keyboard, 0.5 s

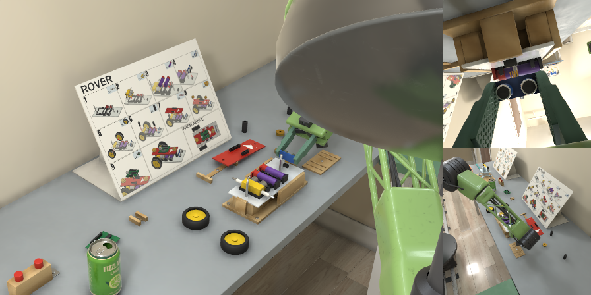R 206 920 1439, -56 42 -72, 79 0 -62, 44. Base. Camera 1794, 2 53 85, 100 -4 0

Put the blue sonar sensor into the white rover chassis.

> f5 w1 x9
